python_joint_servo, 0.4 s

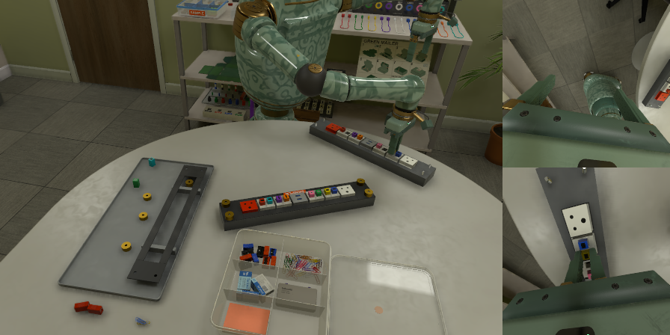R joints 84 13 -81 64 -141 105 16, 591 -77 60, 0 0 -100, 3 -100 0, 14. L joints 106 65 -83 120 139 -122 97, 434 293 234, 0 0 -100, 0 -100 0, 110. Torso joints 254. Base. Camera 1010 -1127 763, -57 56 -61, 69 72 1
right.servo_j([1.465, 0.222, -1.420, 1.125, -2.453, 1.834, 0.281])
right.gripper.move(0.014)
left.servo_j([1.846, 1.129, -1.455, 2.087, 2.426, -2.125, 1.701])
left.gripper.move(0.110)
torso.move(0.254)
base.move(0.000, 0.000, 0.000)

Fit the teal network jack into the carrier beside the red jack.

right.servo_j([1.475, 0.234, -1.421, 1.143, -2.448, 1.846, 0.281])
right.gripper.move(0.029)
